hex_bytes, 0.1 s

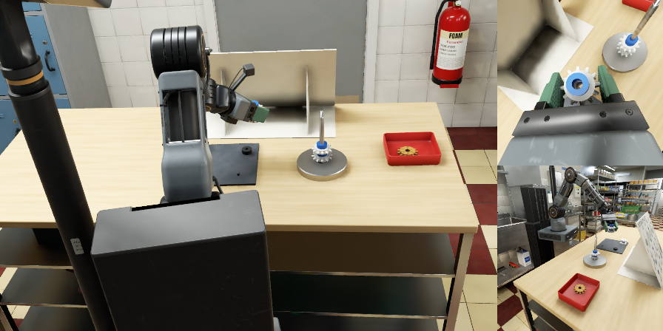R -42 738 1304, 66 57 49, 59 0 -80, 55. Base. Camera 1747, -5 57 82, 100 8 0

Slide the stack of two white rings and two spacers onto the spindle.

89E8778147EA80180E833800800800
